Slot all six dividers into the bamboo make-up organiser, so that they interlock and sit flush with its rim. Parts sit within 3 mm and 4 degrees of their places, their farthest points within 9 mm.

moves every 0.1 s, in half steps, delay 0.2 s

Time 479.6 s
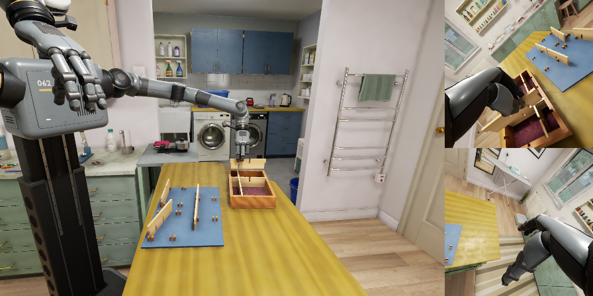C517 R431511356500600501587501451096t517487622i529606623m506607625r482607621e340501328 L522590500500599490500510599000t516461623i524445624m506446624r487458557e443516544

L499514503
hold
hold
hold
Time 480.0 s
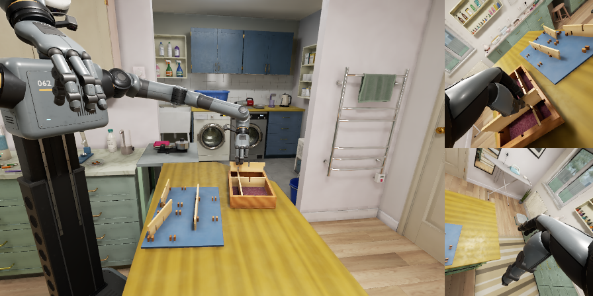C517 R431511355500600501587501451096t517487622i529606623m506607625r482607621e340501328 L522595503500600490504510599000t516461623i524445624m506446624r487458557e444520541

hold
L500502500499502498500
L500506500497502497500
L501508502497502497500
L501510502
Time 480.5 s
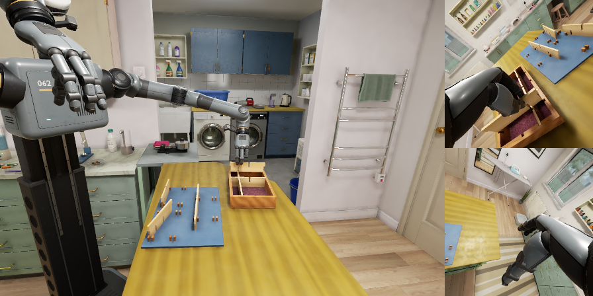C517 R431511355500600501587501451096t517487622i529606623m506607625r482607621e340501329 L522595502501599490504510599000t516461623i524445624m506446624r487458557e444520541

L500510500499502498500
L500510500
L500510500
L500510500
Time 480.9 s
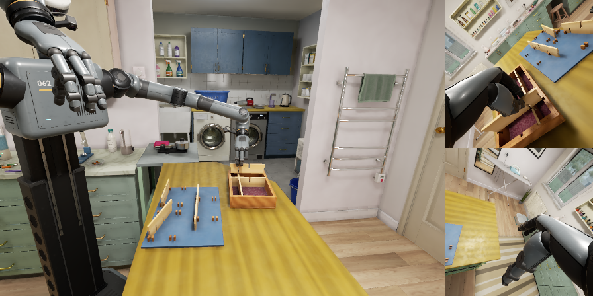C517 R431511356500600501587501451096t517487622i529606623m506607625r482607621e340501329 L522597503502599489506511599000t516461623i524445624m506446624r487458557e444522540

L500512500
L500514500
hold
L500506500
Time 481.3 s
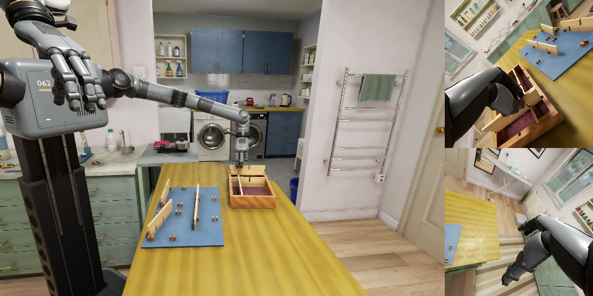C517 R431511356500600501587501451096t517487622i529606623m506607625r482607621e340501328 L522599503502599489506511599000t516461623i524445624m506446624r487458557e445523539

hold
hold
hold
L501514502
L501526502e508508486
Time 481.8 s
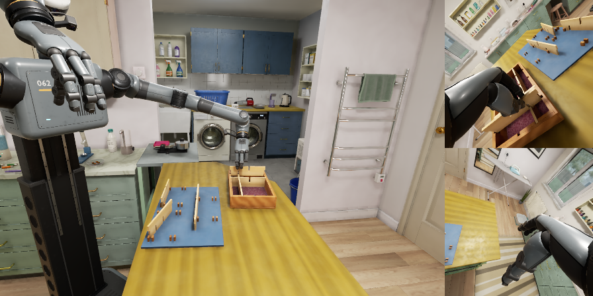C517 R431511356500600501587501451096t517487622i529606623m506607625r482607621e340501328 L522600503502599489506511599000t516461623i524445624m506446624r487458557e445524539

L502528499
L502524499499500503500
L500518500
L500514500501500502500
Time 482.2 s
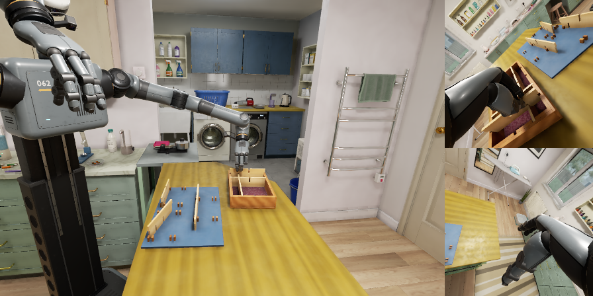C517 R431511355500600501587501451096t517487622i529606623m506607625r482607621e340501329 L522604503502599489506511599000t516461623i524445624m506446624r487458557e446525536

L500512500
L500510500
hold
L500506500
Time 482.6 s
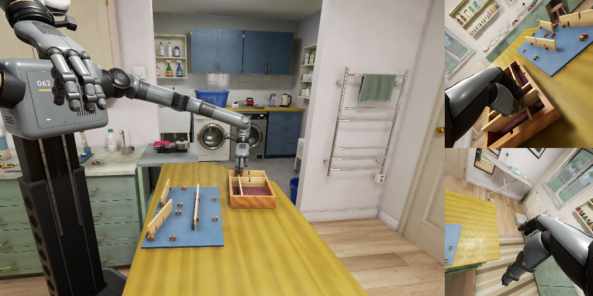C517 R431511356500600501587501451096t517487622i529606623m506607625r482607621e340501328 L522606503500599488506512599000t516461623i524445624m506446624r487458557e447527534

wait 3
L500502500t502485495i499509497m500508497
L500500500t501500500i500501500m500501500
Lt500501500i500499500m500499500
L500498500t500501499i500498499m500498499
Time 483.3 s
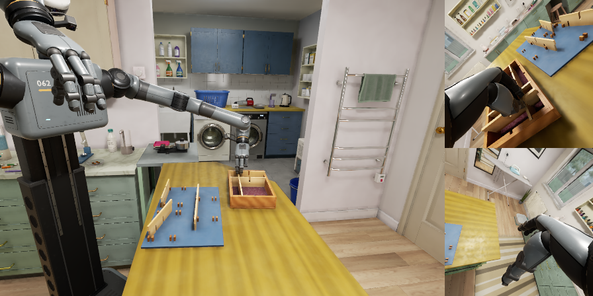C517 R431511355500600501587501451096t517487622i529606623m506607625r482607621e340501328 L522606503500599489506511599001t516462623i524445625m506445625r487458557e447527534

L500488500t500501499i500498499m500498499
L500476500t500502500i500497500m500498500
L499474503504498499500t500505500i500495500m500495500r500501503
L498480507508496499500t500504501r500502506
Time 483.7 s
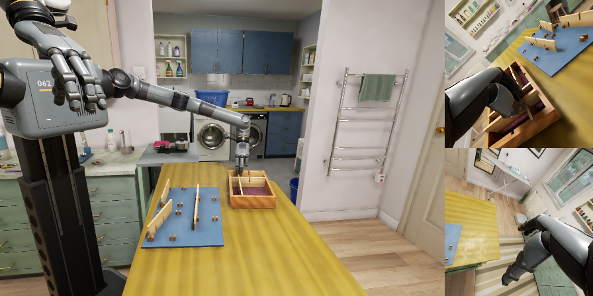C517 R431511356500600501587501451096t517487622i529606623m506607625r482607621e340501329 L523605502500599489506511599005t516464623i524442624m506443624r487458557e447526534

L496488512515494500500i500498500m500496500r500502506
L495496515520494501500r500501506
L497508510515494500500
L498518507509496501500
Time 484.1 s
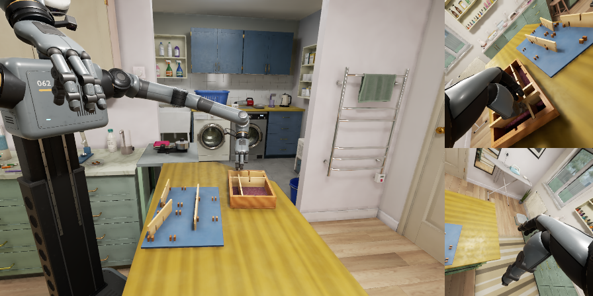C517 R431511356500600501587501451096t517487622i529606623m506607625r482607621e340501328 L522601505501600497502503600014t516469623i525438624m506438624r487460563e445522539

L499524503r500500501
L500524500
L500524500i500499501
L501522502i500498501
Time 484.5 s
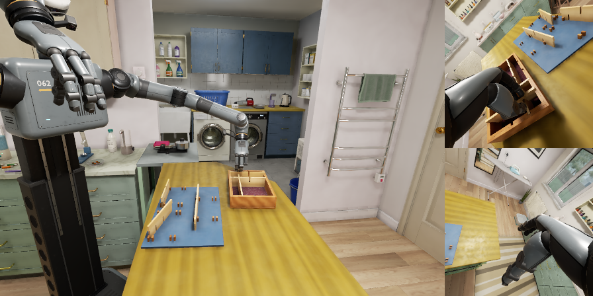C517 R431511355500600501587501451096t517487622i529606623m506607625r482607621e340501328 L522604506500600503500497600014t516469624i525439624m506438624r487460566e444522540

Li500499500
hold
L501510502i500498501
hold
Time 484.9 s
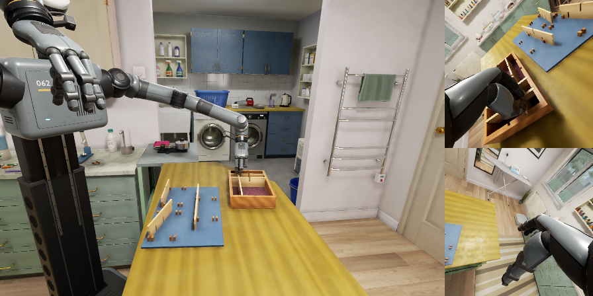C517 R431511355500600501587501451096t517487622i529606623m506607625r482607621e340501328 L522607506501600502500498600014t516469624i525439624m506438624r487460566e445524538

Li500497501
hold
Li500496501
hold
L501506502
L501490502i500495501
L499468496500500500500
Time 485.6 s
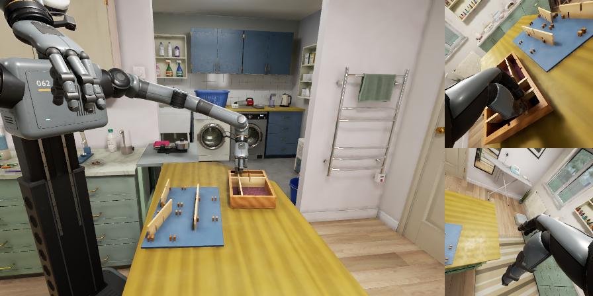C517 R431511355500600501587501451096t517487622i529606623m506607625r482607621e340501328 L522607506501600502500498600014t516469624i525439624m506438624r487460566e445524538

L497446482497498499500i500499500e492460524
L491438465497496499500i500502500
L482452432498494501500i500503500
L475474398498490501500
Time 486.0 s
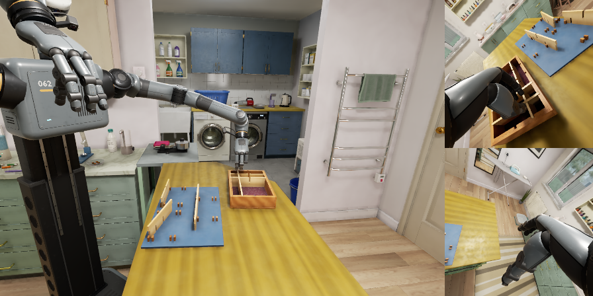C517 R432511356499600500587501451096t517487622i529606623m506607625r482607621e340502329 L521599504501600502499498600016t516469624i525435625m506438624r487460566e444519542

L472492378498488501500
L473498375497486499500
L470500374496486500500e513500484
L468500375496486500500e517500478
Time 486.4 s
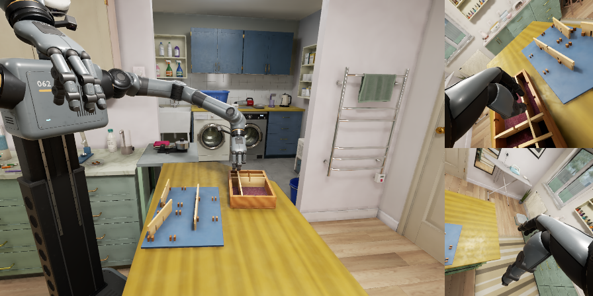C517 R431511356500600501587501451096t517487622i529606623m506607625r482607621e340502329 L516594482500600501492499600014t516469624i525438625m506438624r487460566e443515544

L464500375496484500500e517506476
L458500381496480500500e514506480
L449500408497472497500
L437502432497464497500
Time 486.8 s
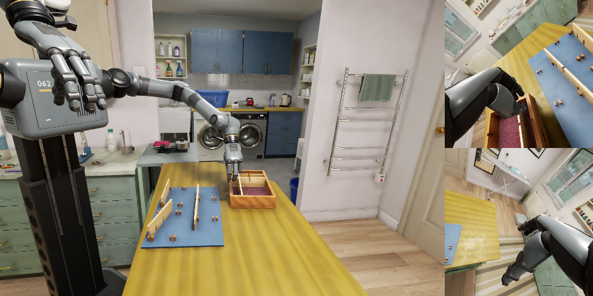C517 R431511355500600500587501451096t517487622i529606623m506607625r482607621e340502328 L508594455500600498480502598014t516469624i525438625m506438624r487460566e446515540

L426500449496460500500
L417502470496454500500e464556529
L413502487497448497500e451574534
L408502502497442497500e446572532
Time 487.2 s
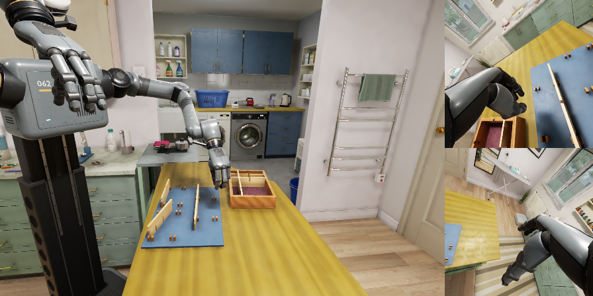C517 R431511355500600501587501451096t517487622i529606623m506607625r482607621e340502328 L494594440502600497456504590014t516469624i525438625m506438624r487460566e446517540

L394500516498434494500
L382500529498426494500
L377500537499422496500
L378502539500422496500e440590485
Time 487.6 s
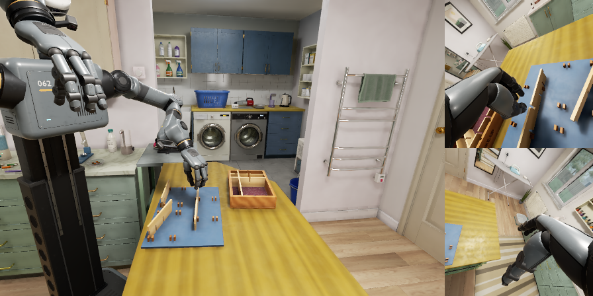C517 R432511356499600501587501451096t517487622i529606623m506607625r482607621e340501328 L472594441506600496421507561014t516469624i525438625m506438624r487460566e434532547

L388510537500428496500e443588471
L407518532501440497500
L442526521504462499500
L474528510504482500500
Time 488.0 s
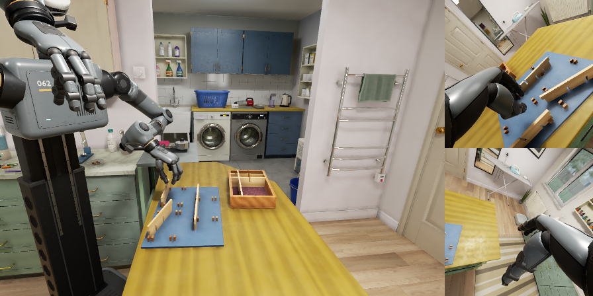C517 R431511356500600501587501451096t517487622i529606623m506607625r482607621e340502328 L445595450510599497401511507014t516469624i525438625m506438624r487460566e418554544

L491520506
hold
hold
hold
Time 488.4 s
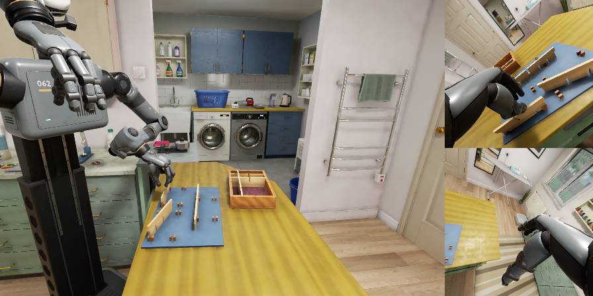C517 R431511355500600501587501451096t517487622i529606623m506607625r482607621e340502328 L442599451511599499401511499014t516469624i525438625m506438624r487460566e415557542

L500510500
L501522502
L501534502
L501542502
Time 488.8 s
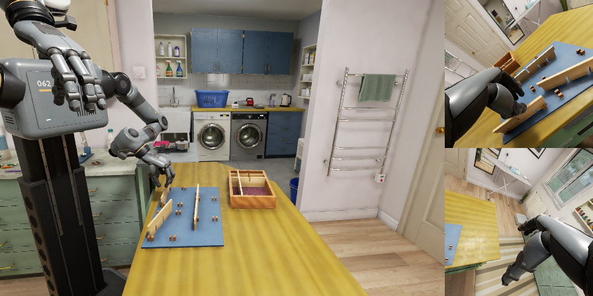C517 R431511355500600501587501451096t517487622i529606623m506607625r482607621e340502328 L442600451510599500401510499014t516469624i525438625m506438624r487460566e415558542

L501536502e499498503
L499526503e503496501
L500514500e501500502
hold
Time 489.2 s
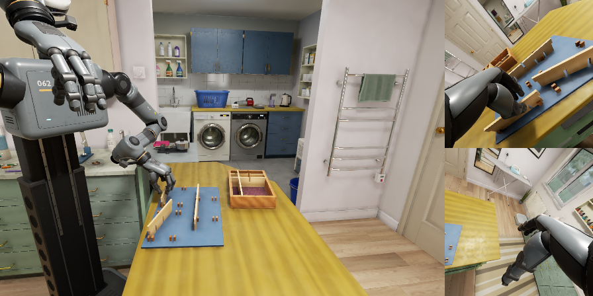C517 R431511356500600501587501451096t517487622i529606623m506607625r482607621e340501328 L442608451510599500401510499014t516469624i525438625m506438624r487460566e414558542

L500500500
hold
Lt500497500i500504500m500503500
Lt500495500i499506500m500505500
Li499506500m500505500
Lt500495500i499507499m500505500
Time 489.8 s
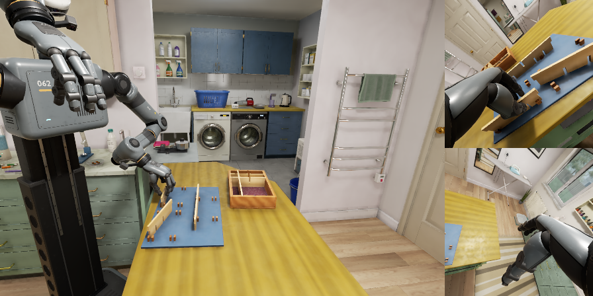C517 R431511355500600501587501451096t517487622i529606623m506607625r482607621e340501328 L442609451510599500401510499013t516468624i525438625m506438624r487460566e414558542

Lt500496500i499506499m500505500
Lt501500500i500501500m500505500
Lt501493498i500504499m500502499
Lt502481493i499510496m500506496r500499498
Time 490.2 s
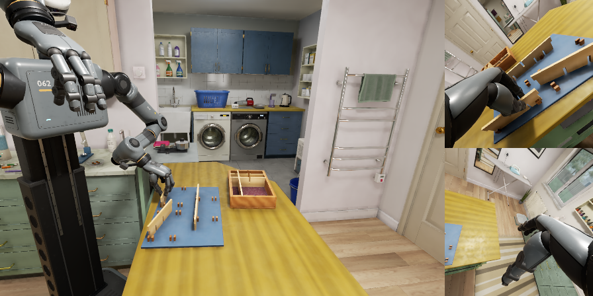C517 R431511355500600501587501451096t517487622i529606623m506607625r482607621e340501328 L442609451510599500401510499003t516464624i524445625m506444625r487460566e414558542

Lt504470487i499515493m500511493r500500497
Lt505468485i499517492m500514492r500500497
Li499518492r500500497
Lr500500497
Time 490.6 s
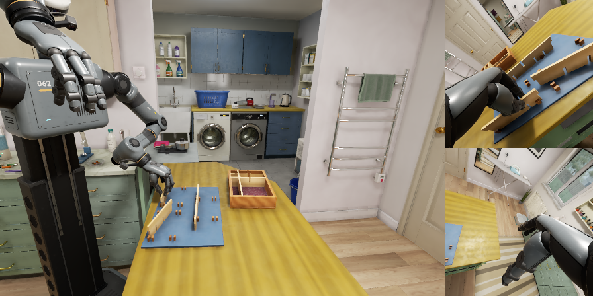C517 R431511356500600501587501451096t517487622i529606623m506607625r482607621e340501328 L442609452510599500401510499000t516462623i524445625m506446624r487460565e414558542

Lr500500497
Lr500500497
L500496500
L500484500r500499498
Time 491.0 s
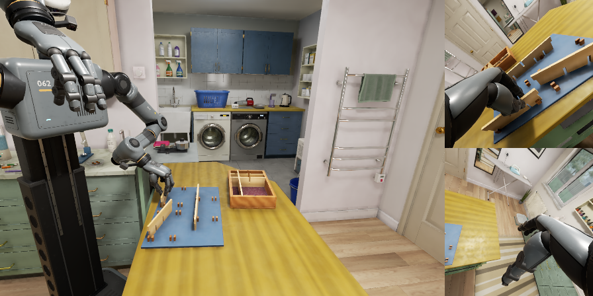C517 R431511355500600501587501451096t517487622i529606623m506607625r482607621e340501328 L442609452510599500401510499000t516462623i524445625m506446624r487460561e414558542

L500468500
L500446500
L502430499500502500500r500499499e515490500
L511424496500508500500e524484501
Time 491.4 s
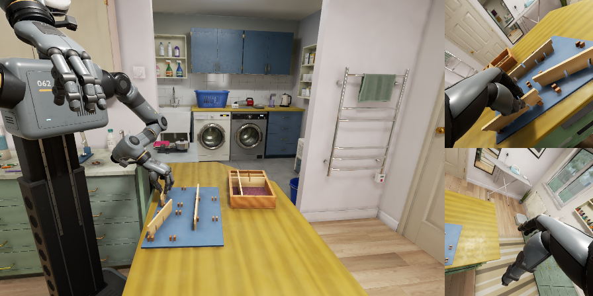C517 R431511355500600501587501451096t517487622i529606623m506607625r482607621e340501328 L442606451510599500401510499000t516462623i524445625m506446624r487459558e414558542

L525430488500518500500e531476507
L557454476501540502500e543450522
L589476463501564502500e554418533
L607490456500580500500e555402532
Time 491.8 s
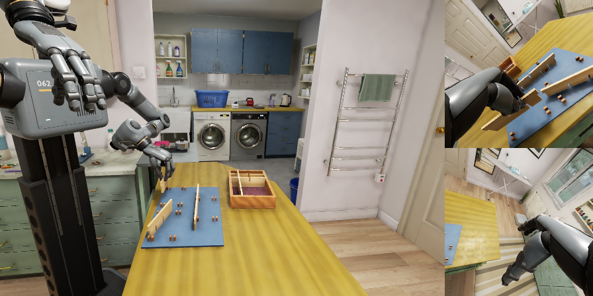C517 R431511355500600501587501451096t517487622i529606623m506607625r482607621e340502328 L444591450510599499401510506000t516462623i524445625m506446624r487458557e418554543

L617498454498586501500e557402519
L621500457498586501500e558410501
L622496465498584501500
L607496482496570500500
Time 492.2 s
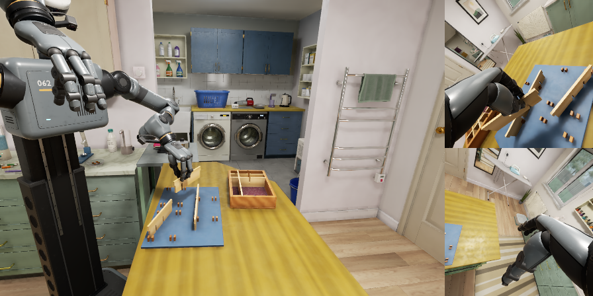C517 R431511356500600500587501451096t517487622i529606623m506607625r482607621e340501328 L465588441508600496418509557000t516462623i524445625m506446624r487458557e431536548

L588496500496552500500
L579498510497544499500
L577496521497540499500
L578498540500536500500
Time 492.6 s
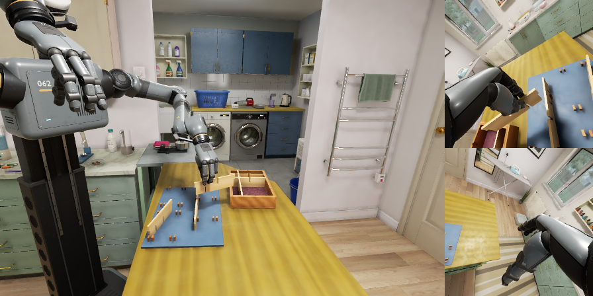C517 R432511355500600501587501451096t517487622i529606623m506607625r482607621e340501329 L487588436504600492458509590000t516462623i524445625m506446624r487458557e442520543

L577498554500534500500e512514480
L575498571500532500500e505532485
L573502592498528501500
L569508593498524501500
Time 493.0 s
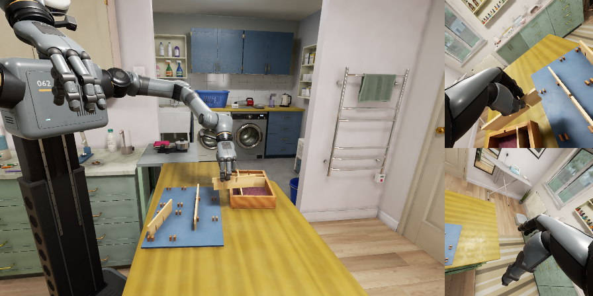C517 R431511355500600501587501451096t517487622i529606623m506607625r482607621e340501329 L504587444502600490484510598000t516462623i524445625m506446624r487458557e447516538

L560522582500520500500
L540530553501514497500
L518534525
L505526507
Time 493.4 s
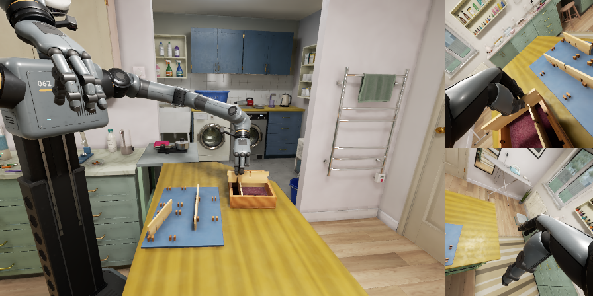C517 R431511356500600500587501451096t517487622i529606623m506607625r482607621e340501328 L519589462500599489502511599000t516462623i524445625m506446624r487458557e448522534

hold
hold
hold
hold
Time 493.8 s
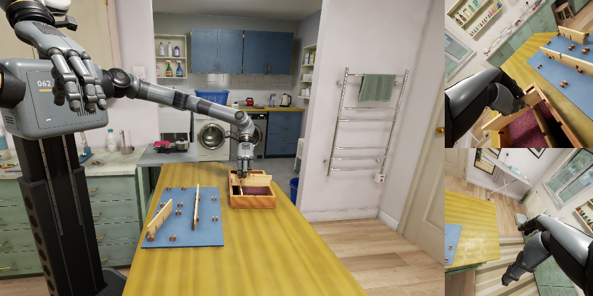C517 R431511355500600501587501451096t517487622i529606623m506607625r482607621e340501328 L522595465500599489505511599000t516462623i524445625m506446624r487458557e449525531

hold
L501508502500498500500
L503514503497498499500
L503514503497498499500
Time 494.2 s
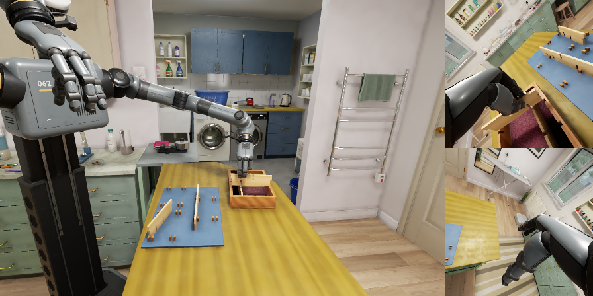C517 R431511355500600501587501451096t517487622i529606623m506607625r482607621e340501328 L522595465500599490504510599000t516462623i524445625m506446624r487458557e449525531

L500510500
L500510500
L500510500
L500512500
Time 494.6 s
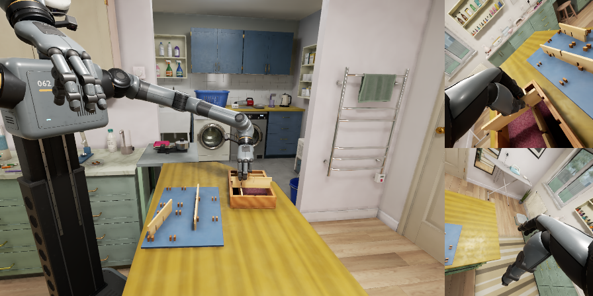C517 R431511356500600501587501451096t517487622i529606623m506607625r482607621e340501328 L522598466501599488503511599000t516462623i524445625m506446624r487458557e449527530

L500514500
hold
L500504500
hold
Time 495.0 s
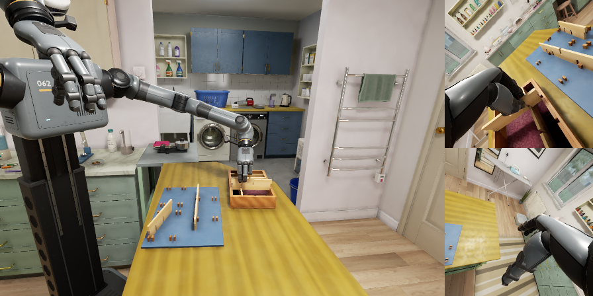C517 R431511355500600501587501451096t517487622i529606623m506607625r482607621e340501328 L522600466501599488503512599000t516462623i524445625m506446624r487458557e449528529

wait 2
L498504501500500494500
L497508499500500489500
L498510501
L500512500
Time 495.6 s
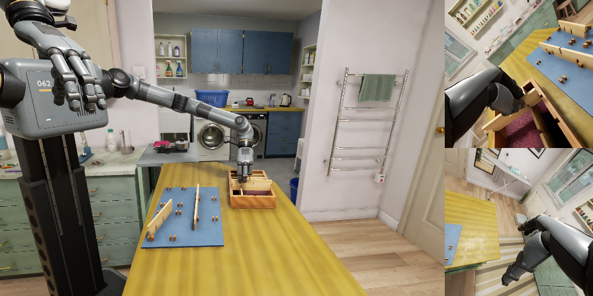C517 R431511355500600501587501451096t517487622i529606623m506607625r482607621e340501328 L522600465503599488503512599000t516462623i524445625m506446624r487458557e449528530

L497510499499500498500
L496508500
L498508501501500502500
L500510500500500504500e506500489
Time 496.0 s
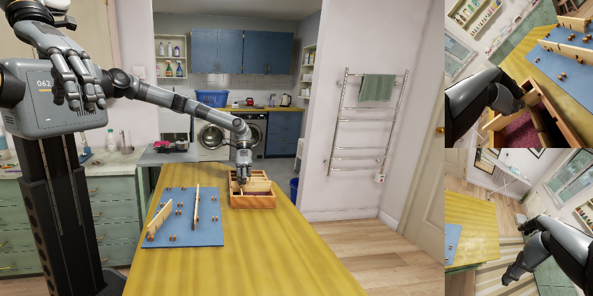C517 R431511356500600501587501451096t517487622i529606623m506607625r482607621e340501329 L522603465506599488504511599000t516462623i524445625m506446624r487458557e448529531

L503510501500500506500
L504506500500500506500
L504504499500500504500
hold
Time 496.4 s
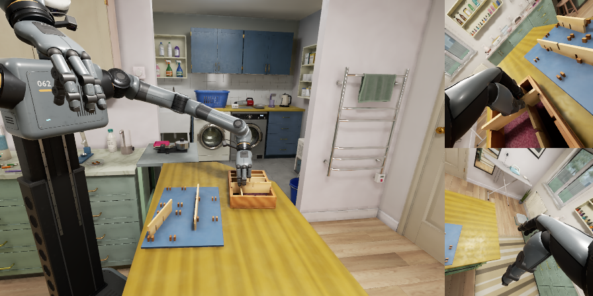C517 R431511355500600501587501451096t517487622i529606623m506607625r482607621e340502328 L522604465503599489503511599000t516462623i524446625m506446624r487458557e449529528

hold
hold
hold
hold
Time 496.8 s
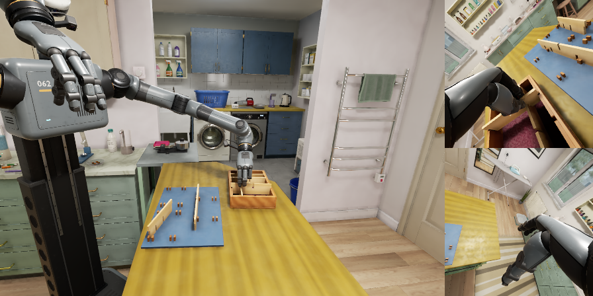C517 R431511356500600501587501451096t517487622i529606623m506607625r482607621e340502328 L522605465502599488503512599000t516462623i524446625m506446624r487458557e449530528

L500502500503498501500
L502504499
L503508501501500504500
L501510502
L501508502
hold
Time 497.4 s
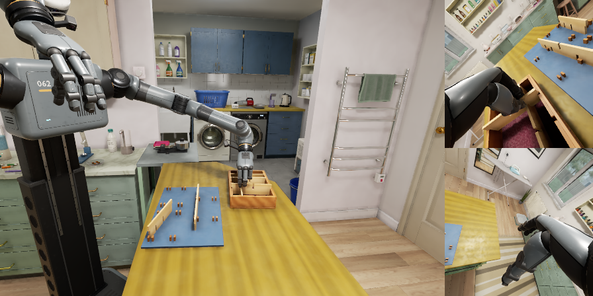C517 R431511356500600501587501451096t517487622i529606623m506607625r482607621e340502329 L523605465500599489502511599000t516462623i524445625m506446624r487458557e450530526

L500502500
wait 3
Lt503484494i499510496m500507496
L500500500t500499500i500501500m500501500
Lt500501500i500499500m500499500
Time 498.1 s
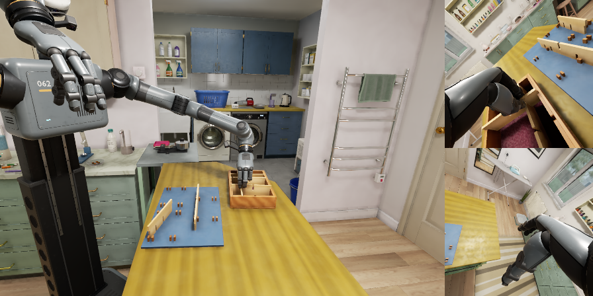C517 R431511356500600501587501451096t517487622i529606623m506607625r482607621e340502329 L523606465500599490502510599000t516462623i524445625m506446624r487458557e450530526

L500498500t500501500i500498500m500499500
L500488500t500502499i500498499m500498499
L500474500t500502500i500498500m500498500
L500472504504500500500t500506500i501494500m500494500r500501503
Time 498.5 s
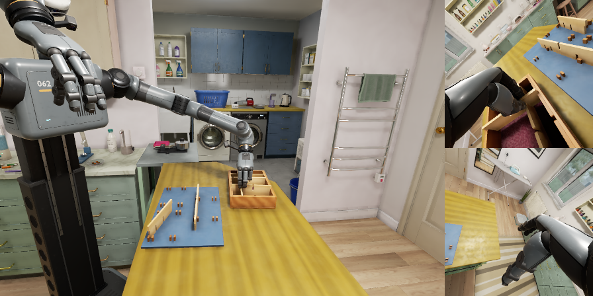C517 R431511355500600501587501451096t517487622i529606623m506607625r482607621e340502328 L522606465500599490502510599004t516464624i524443625m506444625r487458557e450530526

L497480510511498500500t501504500m500495500r500501505
L495490515516498498500r500501505
L495500515519498499500i500499500m500499500r500501506
L497514510513498499500
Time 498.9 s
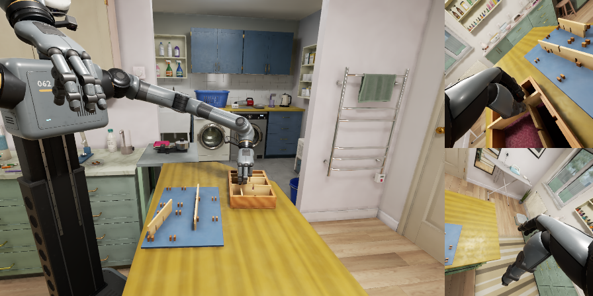C517 R431511356500600501587501451096t517487622i529606623m506607625r482607621e340502329 L522601467500600494502506600013t516469623i525438625m506439624r487459560e450527528

L499526503r500500503
L499528503
L498524501r500500501
L500514500
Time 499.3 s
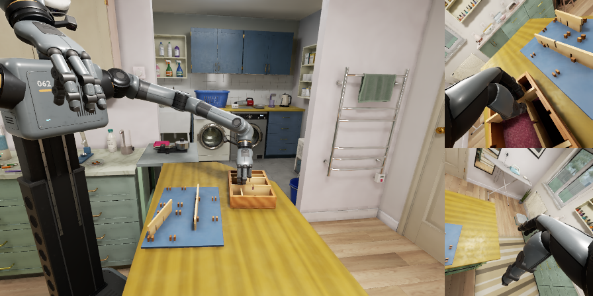C517 R431511355500600501587501451096t517487622i529606623m506607625r482607621e340502328 L522604469501600502501498600014t517469623i525438625m506438624r487460566e450527529

hold
hold
hold
hold
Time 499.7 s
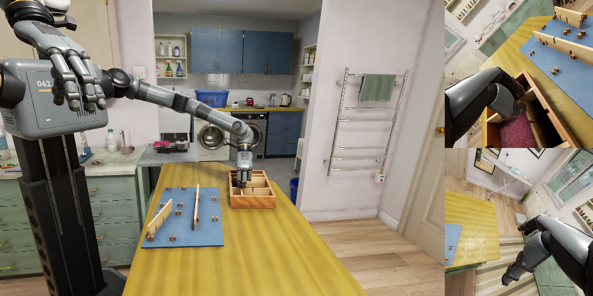C517 R431511355500600501587501451096t517487622i529606623m506607625r482607621e340502328 L522606469501600502500498600014t517469623i525438625m506438624r487460567e450528528

L500488500
L497470499500502500500
L489452489498512501500e502474510
L475444480498526501500e505472507
L455458462496546501500e508488493
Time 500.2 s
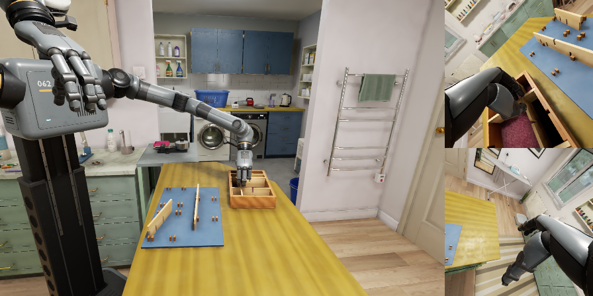C517 R432511355500600501587501451096t517487622i529606623m506607625r482607621e340502328 L522604469501600502501498600015t517469623i525438625m506438624r487460567e450526529

L437480449494564502500e510504477
L427494439493574503500
L423498436493578505500
L421500434496582506500
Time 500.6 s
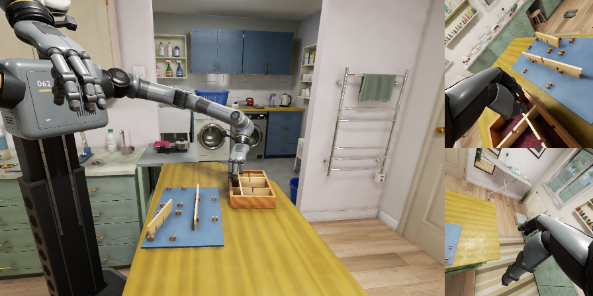C517 R431510356500600501587501451096t517487622i529606623m506607625r482607621e340501328 L510595460500600499539501592015t517469623i525438625m506438624r487460567e452524526

L421500436496582506500
L421500434496582506500e517510429
L421500434498578507500e516508425
L430506442498572507500e509512425
